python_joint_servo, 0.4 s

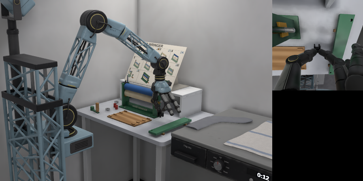R joints 12 19 -7 109 -1 51 74, 626 -191 85, 1 -6 -100, -3 -100 6, 3, tips 0 -15 175, 30 112 167, 0 12 178, -30 110 169. Torso joints 288. Camera -938 -1503 754, 69 67 -26, 70 -72 0
arm.servo_j([0.206, 0.323, -0.115, 1.904, -0.019, 0.892, 1.297])
arm.gripper.move(0.003)
arm.move_thumb(0.000, -0.015, 0.175)
arm.move_index(0.030, 0.112, 0.167)
arm.move_middle(0.000, 0.012, 0.178)
arm.move_ring(-0.030, 0.110, 0.169)
torso.move(0.288)

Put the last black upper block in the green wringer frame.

arm.servo_j([0.176, 0.242, -0.114, 1.768, -0.023, 1.117, 1.315])
arm.gripper.move(0.000)
arm.move_thumb(0.000, -0.006, 0.172)
arm.move_index(0.030, 0.099, 0.175)
arm.move_middle(0.000, -0.003, 0.171)
arm.move_ring(-0.030, 0.103, 0.173)
